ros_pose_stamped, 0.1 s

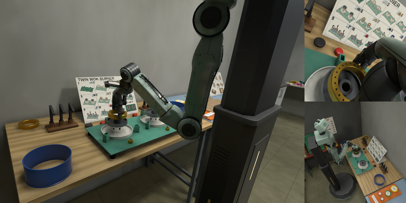R 450 134 157, 0 0 -100, 94 -33 -1, 93, tips 20 2 149, 31 115 152, 8 113 150, -13 51 67. Base. Camera -293 589 503, 70 -65 -30, -66 -75 10
pose: {position: {x: 0.4498, y: 0.1338, z: 0.1570}, orientation: {x: -0.816, y: -0.578, z: 0.001, w: 0.002}}
gripper: {position: 0.0927}
thumb: {thumb_x: 0.0198, thumb_y: 0.0021, thumb_z: 0.1492}
index: {index_x: 0.0306, index_y: 0.1147, index_z: 0.1519}
middle: {middle_x: 0.0082, middle_y: 0.1131, middle_z: 0.1497}
ring: {ring_x: -0.0134, ring_y: 0.0510, ring_z: 0.0671}
base: {forward: 0.0000, left: 0.0000, turn_left: 0.000}

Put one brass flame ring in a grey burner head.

pose: {position: {x: 0.4489, y: 0.1341, z: 0.1499}, orientation: {x: -0.816, y: -0.578, z: 0.001, w: 0.002}}
gripper: {position: 0.0777}
thumb: {thumb_x: 0.0199, thumb_y: 0.0193, thumb_z: 0.1493}
index: {index_x: 0.0304, index_y: 0.1114, index_z: 0.1525}
middle: {middle_x: 0.0083, middle_y: 0.0984, middle_z: 0.1489}
ring: {ring_x: -0.0134, ring_y: 0.0510, ring_z: 0.0670}
